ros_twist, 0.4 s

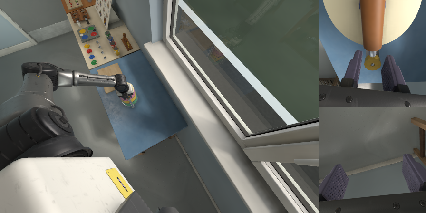R -288 -111 166, 0 0 -100, 42 91 0, 94. L 304 473 205, 0 0 -100, 88 -48 0, 36. Base. Head 46 69. Camera 199 40 1001, 25 26 -93, 72 -69 0

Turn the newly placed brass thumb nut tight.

right_twist: {linear: {x: 0.000, y: 0.000, z: 0.000}, angular: {x: 0.00, y: 0.00, z: 0.00}}
right_gripper: {position: 0.094}
left_twist: {linear: {x: 0.000, y: 0.000, z: 0.019}, angular: {x: 0.00, y: 0.00, z: 0.00}}
left_gripper: {position: 0.031}
cmd_vel: {linear: {x: 0.000, y: 0.000}, angular: {z: 0.000}}
head: {pan: 0.00, tilt: 0.00}
